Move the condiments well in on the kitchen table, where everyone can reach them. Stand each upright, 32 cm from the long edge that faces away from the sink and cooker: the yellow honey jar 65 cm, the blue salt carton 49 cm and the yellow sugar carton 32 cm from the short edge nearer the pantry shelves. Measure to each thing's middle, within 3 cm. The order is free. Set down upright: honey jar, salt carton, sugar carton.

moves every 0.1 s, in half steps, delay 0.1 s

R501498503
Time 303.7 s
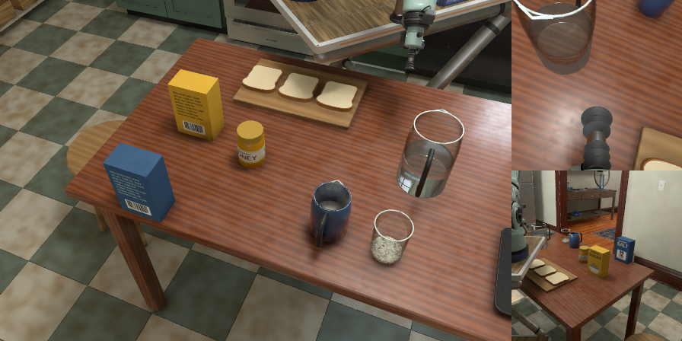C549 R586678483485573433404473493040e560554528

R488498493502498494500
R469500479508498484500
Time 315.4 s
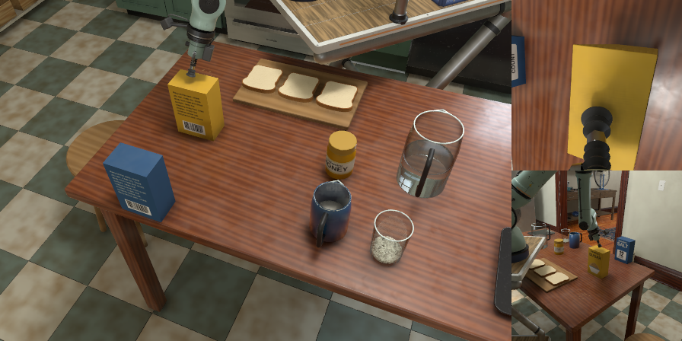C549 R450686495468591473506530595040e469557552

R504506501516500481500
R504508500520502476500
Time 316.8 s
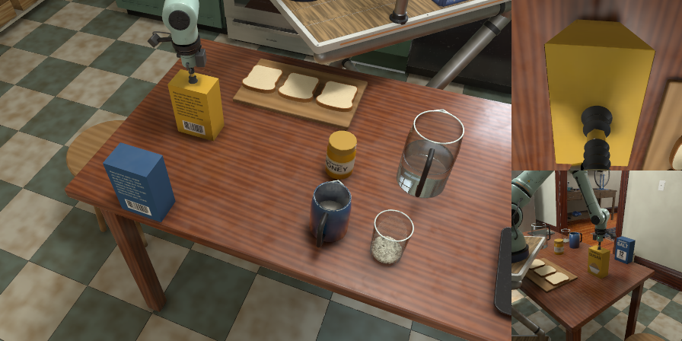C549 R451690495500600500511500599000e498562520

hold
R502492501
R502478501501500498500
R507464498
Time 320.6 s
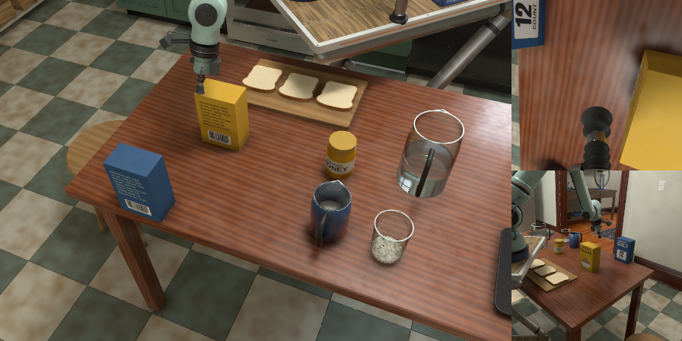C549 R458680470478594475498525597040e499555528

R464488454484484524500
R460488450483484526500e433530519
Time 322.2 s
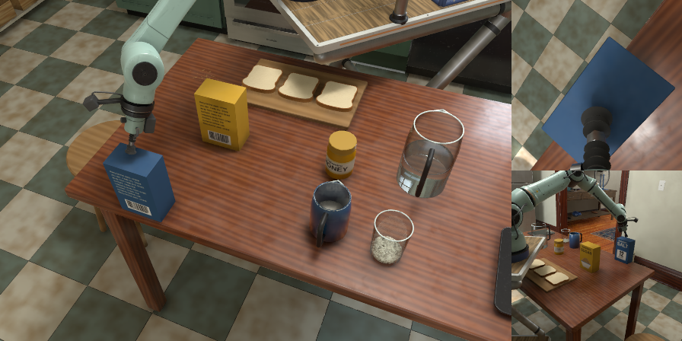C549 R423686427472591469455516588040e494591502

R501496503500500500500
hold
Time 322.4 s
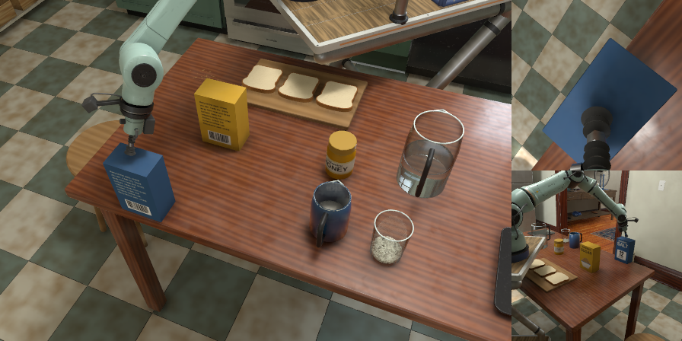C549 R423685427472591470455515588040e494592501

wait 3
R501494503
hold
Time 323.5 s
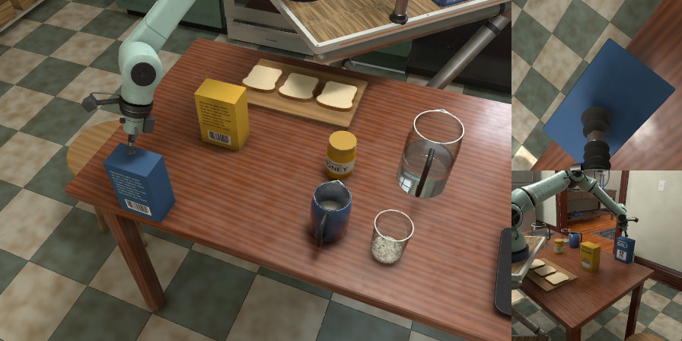C549 R423685427472591470455515588040e494592501

R502506501519500484500
R502506501518500481500
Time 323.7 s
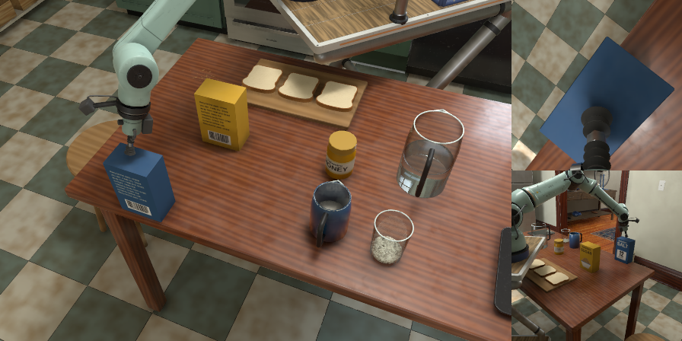C549 R422686427477594475456512589000e494595500

R501506503518500481500
R501506503518500481500
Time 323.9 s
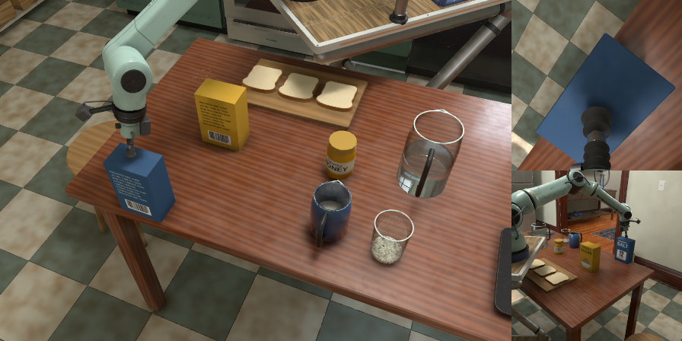C549 R423687427484597482456509590000e492601498

R501508503517500483500
R502508501517500485500
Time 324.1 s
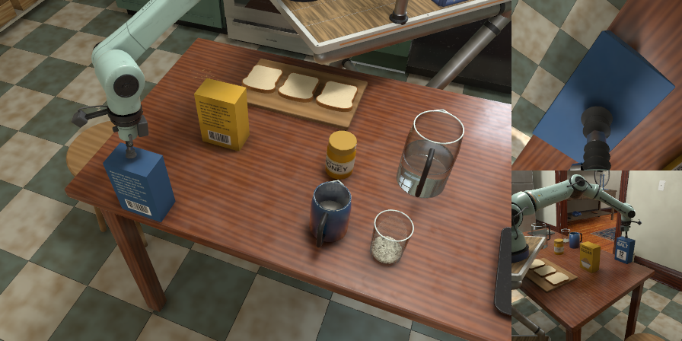C549 R423688427490599489457506590000e489606498

R501508503510500491500
R503508503
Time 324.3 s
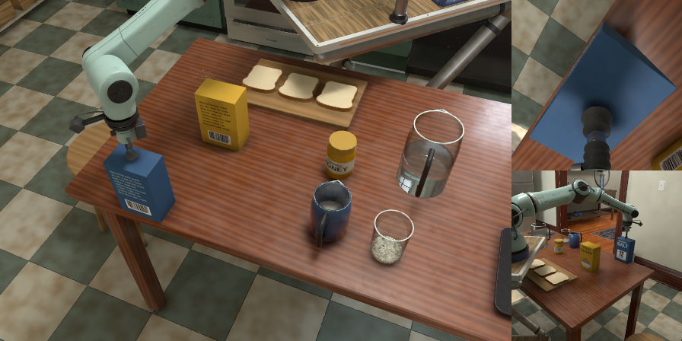C549 R423689427496600496457502590000e484613499

R501496503
hold
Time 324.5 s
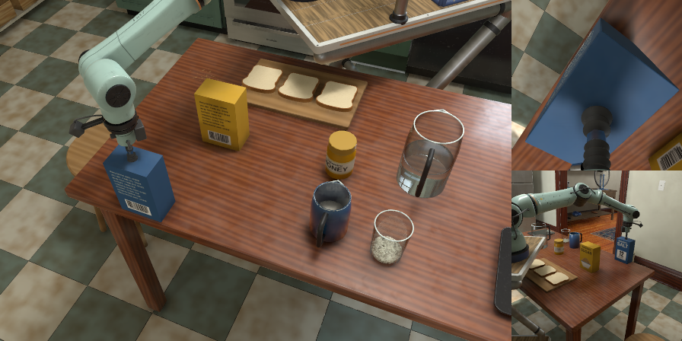C549 R423690427498600497457502590000e483615499

hold
hold
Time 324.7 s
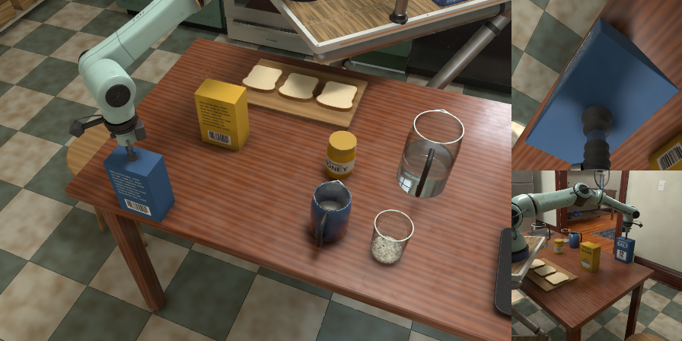C549 R423690427498600497457502590000e483615499

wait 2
R502492501
R504478500
R512462503
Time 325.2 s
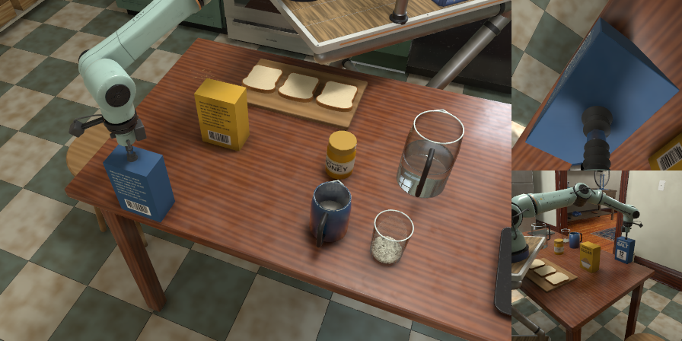C549 R423690427498600497457502590000e483615499

R533454509
R556454516
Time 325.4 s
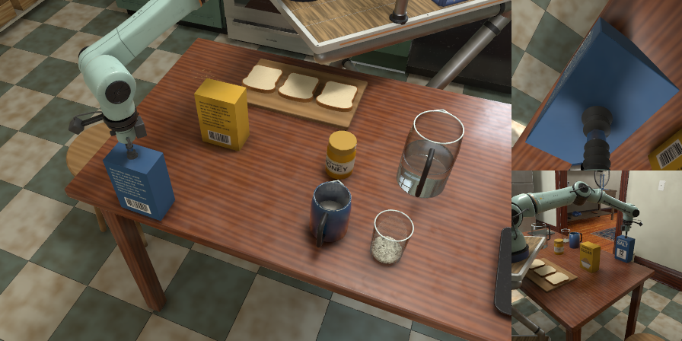C549 R424687427498600497457502590000e485612499

R580466521
R593480526
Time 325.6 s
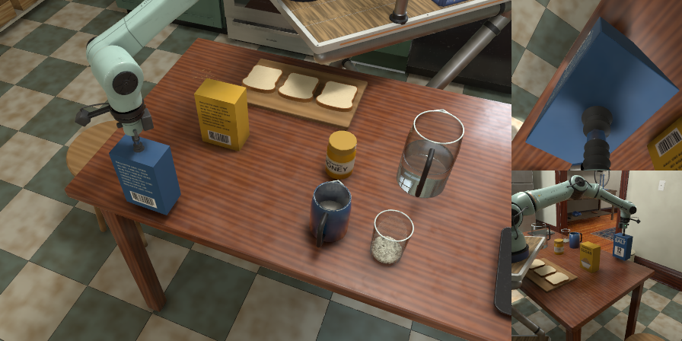C549 R430683429497600497457502590000e492603498

R600490529
R600492530
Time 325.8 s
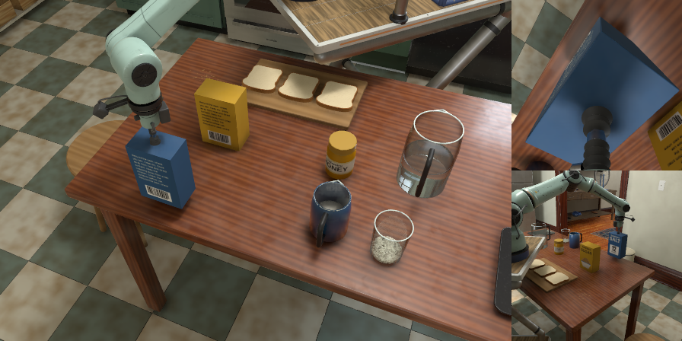C549 R440681432497600497457502590000e501594498

R602492531
R602492531
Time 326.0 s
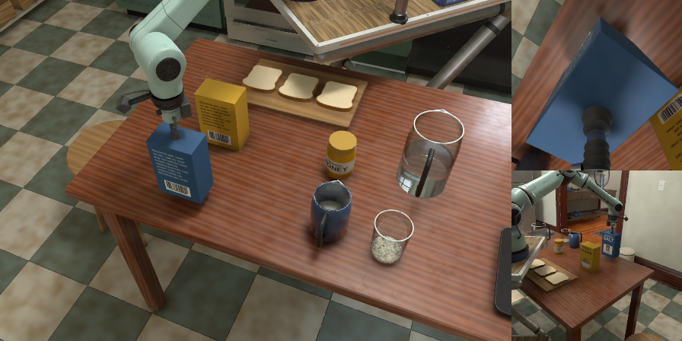C549 R451681435497600497457502590000e509587498

R600492535
R598494536
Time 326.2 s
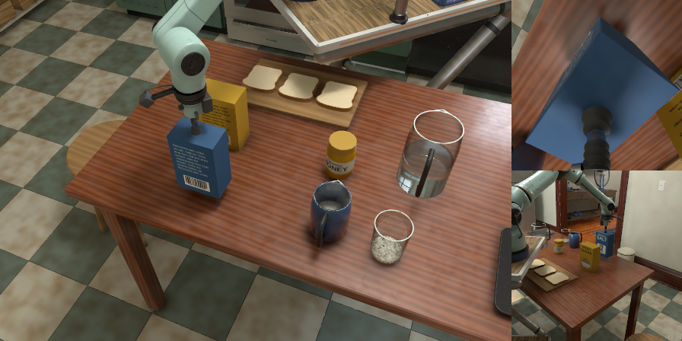C549 R462681438497600497457502590000e517581500

R596494540e549452528
R597494544
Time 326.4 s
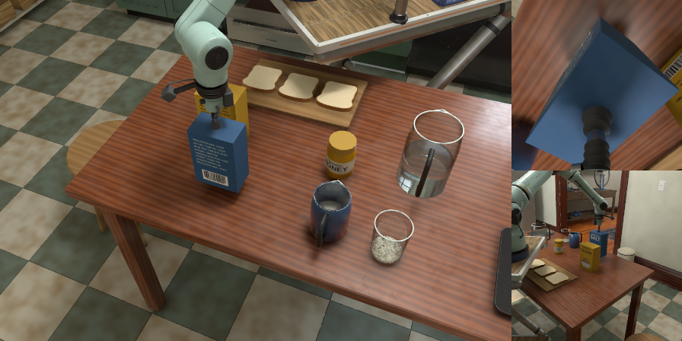C549 R473681442497600497457502590000e524576503

R594492552
R588494556
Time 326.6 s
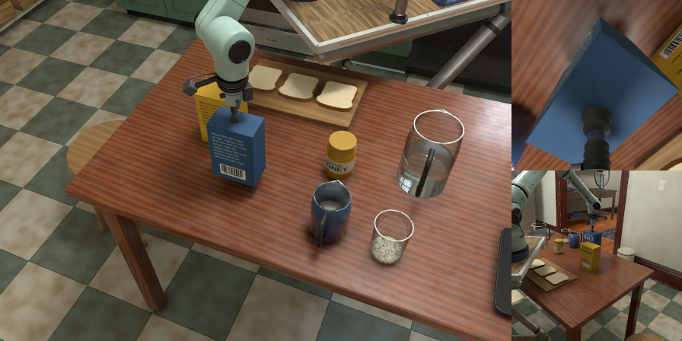C549 R483681447497600497457502590000e529570506

R581496562
R578500565
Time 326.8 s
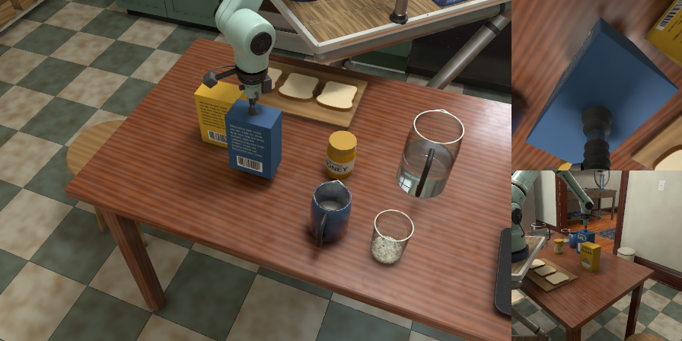C549 R493681453497600497457502590000e534565510

R565510560
R548522549
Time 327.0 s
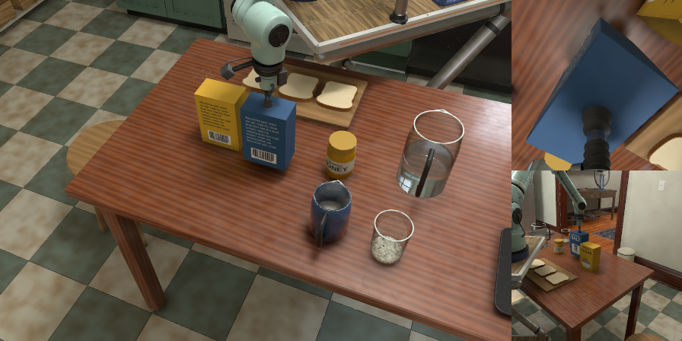C549 R502682460497600497457502590000e538561514

R527528530
R511528511
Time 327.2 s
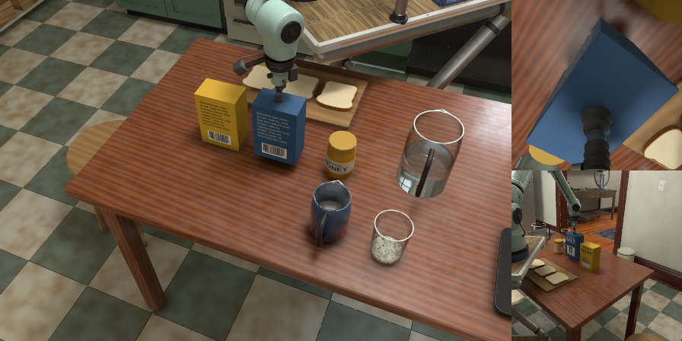C549 R507685466497600497457502590000e539559516

R503520503
R500508500
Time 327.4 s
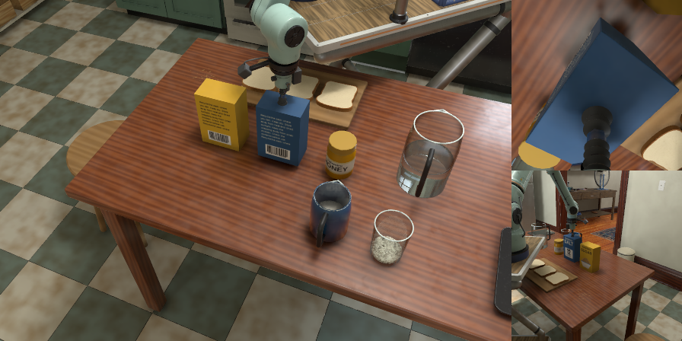C549 R508688467497600497457502590000e538560515

R500500500
hold
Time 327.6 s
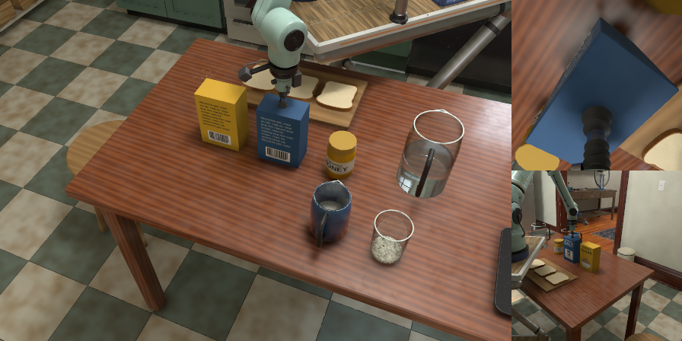C549 R508690467497600497457502590000e537561514

R501496503
hold
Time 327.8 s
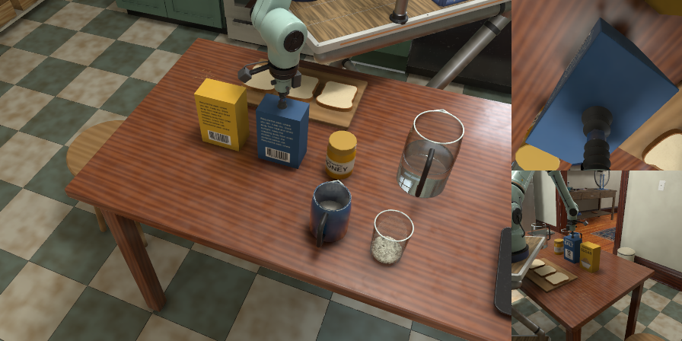C549 R508690467498600497457502590000e537561514

R502500501500500500530
R502500501
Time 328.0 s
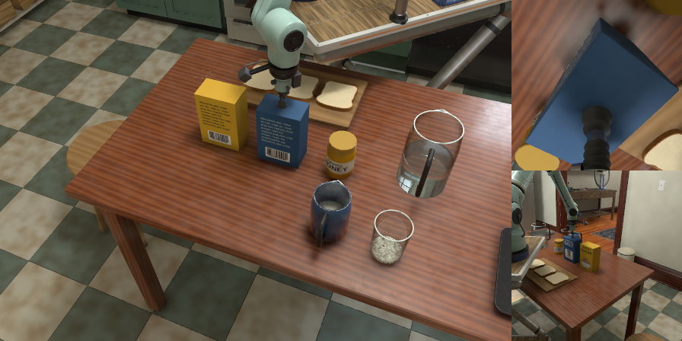C549 R508690467498600497457502590000e537561514

hold
hold
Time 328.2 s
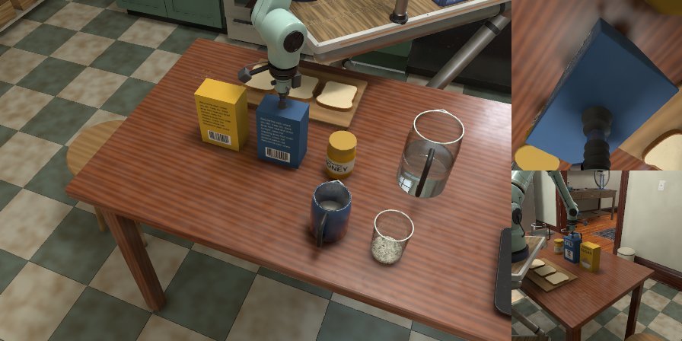C549 R508691467498600497457502590040e537561514

hold
hold
R501494503498500499500
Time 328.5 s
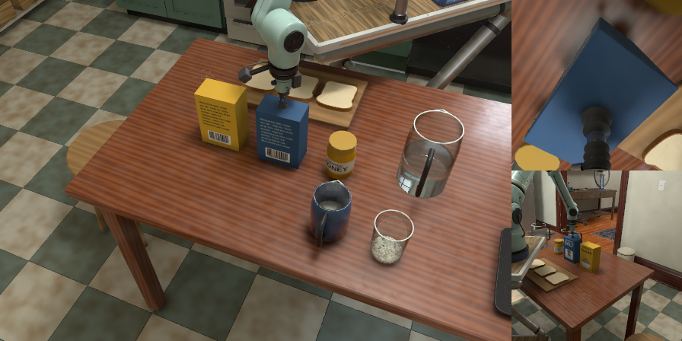C549 R508690467498600497457502590040e537561514

R502476501490500503500
R503454499481500505500
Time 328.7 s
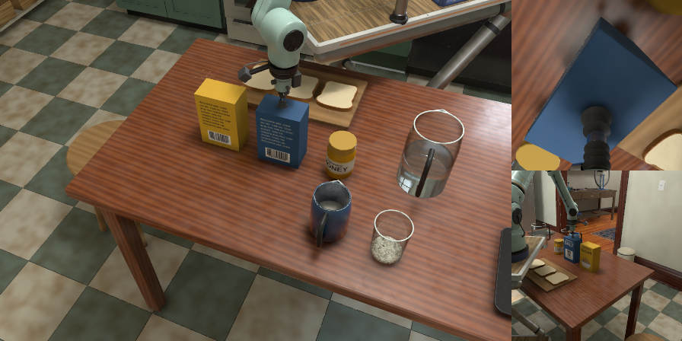C549 R508690467498600495457503590040e536561514

R505438498474500507500
R506430496471500508500
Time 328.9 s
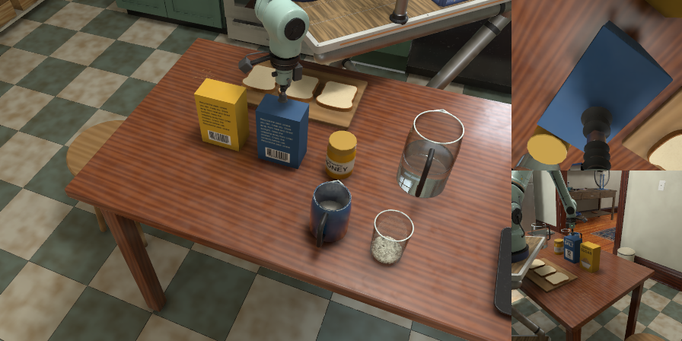C549 R509684467495599487457510590040e534556519

R506436496473500509500
R507448494477500508500
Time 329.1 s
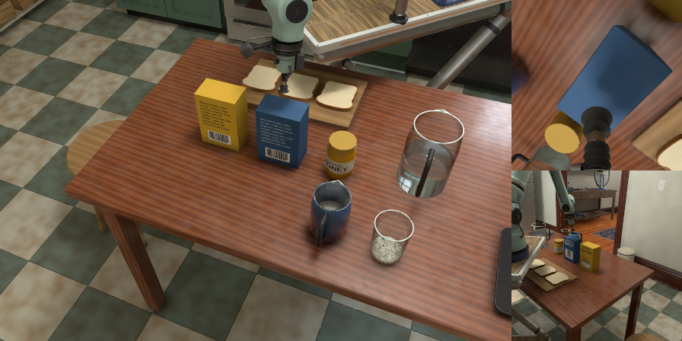C549 R509676466492597476457518588040e529550526

R508452490480500507500
R512450485479498505500
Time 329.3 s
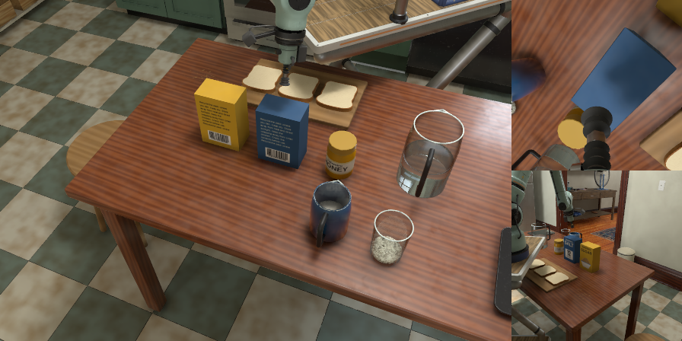C549 R510671465489594468456524586040e521546533

R518444477474498505500
R522438470470500505500
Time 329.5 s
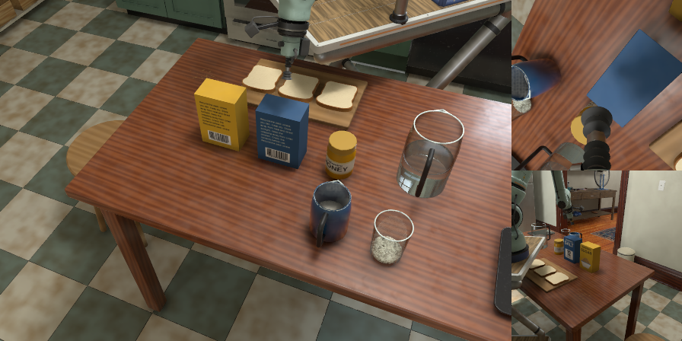C549 R511665463487591460455530584040e514544537

R524448471473500502500
R520462476481498499500
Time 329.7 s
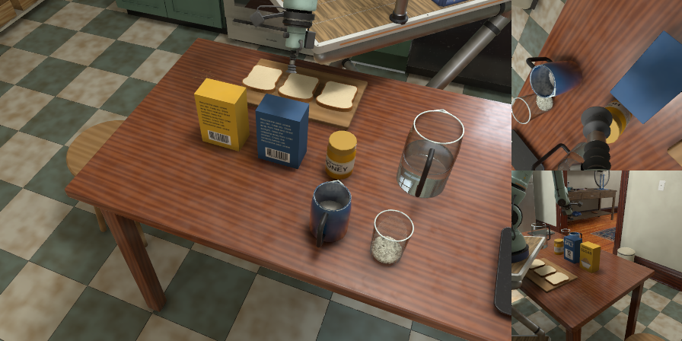C549 R514659460485586450454539580040e509542542

R512478485489498500500
hold
